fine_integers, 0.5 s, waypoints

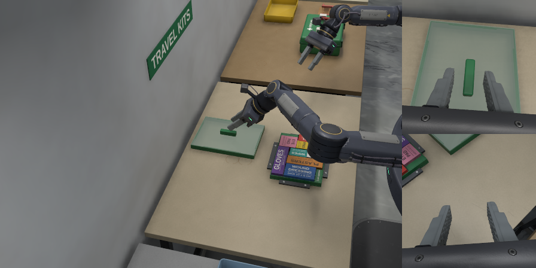R 501 -301 165, 46 55 -70, 77 -64 0, 46. L 718 5 78, 72 -2 -70, -3 -100 0, 37. Base. Camera 398 1289 1117, 25 -73 -63, -96 -28 -6
50146,-30053,16531,-23820,-11125,-9976,4556,71807,501,7842,28860,-426,12186,3747,0,0,0

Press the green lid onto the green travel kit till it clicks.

50141,-30032,16530,-23816,-11128,-9972,4556,72436,394,7147,28822,-522,12235,3747,2,1,-1
